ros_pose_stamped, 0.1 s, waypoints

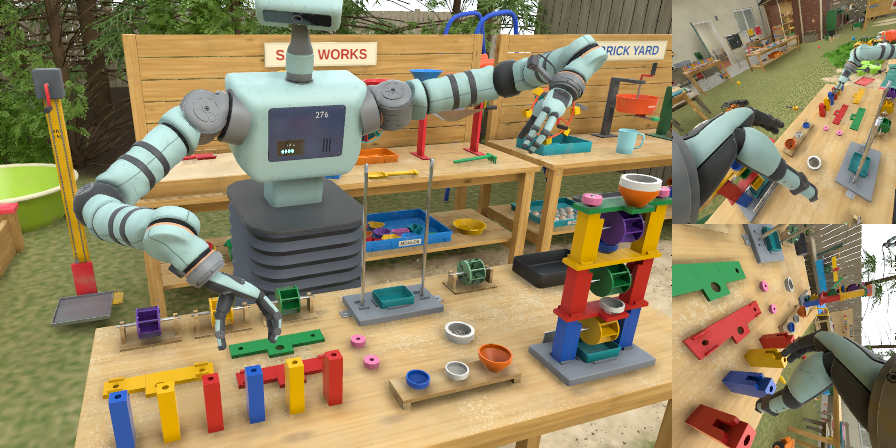R 577 -252 123, 45 -3 -89, 7 100 0, 66, tips 13 0 104, 18 78 105, 4 79 105. L 476 333 381, -27 -42 -87, -84 54 0, 81, tips 13 10 103, 18 -89 104, 3 -90 105. Base. Camera 1275 -373 594, -87 34 -37, 36 93 1
right_pose: {position: {x: 0.5765, y: -0.2517, z: 0.1233}, orientation: {x: 0.035, y: 0.973, z: -0.010, w: 0.230}}
right_gripper: {position: 0.0656}
right_thumb: {thumb_x: 0.0129, thumb_y: 0.0002, thumb_z: 0.1045}
right_index: {index_x: 0.0176, index_y: 0.0782, index_z: 0.1052}
right_middle: {middle_x: 0.0035, middle_y: 0.0785, middle_z: 0.1054}
left_pose: {position: {x: 0.4759, y: 0.3328, z: 0.3812}, orientation: {x: 0.462, y: -0.849, z: 0.124, w: 0.227}}
left_gripper: {position: 0.0806}
left_thumb: {thumb_x: 0.0128, thumb_y: 0.0103, thumb_z: 0.1033}
left_index: {index_x: 0.0178, index_y: -0.0890, index_z: 0.1043}
left_middle: {middle_x: 0.0034, middle_y: -0.0895, middle_z: 0.1052}
base: {forward: 0.0000, left: 0.0000, turn_left: 0.000}

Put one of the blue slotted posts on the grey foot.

right_pose: {position: {x: 0.5775, y: -0.2513, z: 0.1211}, orientation: {x: 0.035, y: 0.973, z: -0.009, w: 0.230}}
right_gripper: {position: 0.0631}
right_thumb: {thumb_x: 0.0130, thumb_y: 0.0031, thumb_z: 0.1044}
right_index: {index_x: 0.0176, index_y: 0.0753, index_z: 0.1051}
right_middle: {middle_x: 0.0035, middle_y: 0.0761, middle_z: 0.1054}
left_pose: {position: {x: 0.4758, y: 0.3324, z: 0.3813}, orientation: {x: 0.463, y: -0.849, z: 0.123, w: 0.226}}
base: {forward: -0.0004, left: -0.0001, turn_left: 0.000}
